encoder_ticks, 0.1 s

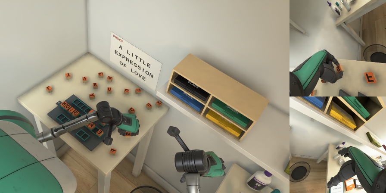R joints 82 30 -64 102 -132 95 -120, 544 -54 273, 0 0 -100, 100 0 0, 96, tips 15 -12 123, 21 106 124, 4 106 125, -13 107 122, -28 104 102. L joints 5 24 0 115 25 -75 -19, 478 272 43, 9 19 -98, -90 43 0, 9, tips 15 -29 124, 16 -63 125, 7 -43 71, -10 -40 63, -21 -39 56. Torso joints 280. Base. Camera 132 -235 1060, 39 50 -77, 87 -47 13
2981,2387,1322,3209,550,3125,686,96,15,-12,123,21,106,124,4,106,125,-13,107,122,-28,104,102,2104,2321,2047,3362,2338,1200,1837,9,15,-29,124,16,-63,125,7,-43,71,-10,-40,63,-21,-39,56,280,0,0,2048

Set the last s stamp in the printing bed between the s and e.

2981,2387,1322,3210,550,3126,686,96,15,-12,123,21,106,124,4,106,125,-13,107,122,-28,104,102,2073,2325,2086,3417,2319,1164,1883,0,16,-41,121,17,-51,121,7,-43,68,-10,-41,60,-20,-40,54,280,0,0,2048
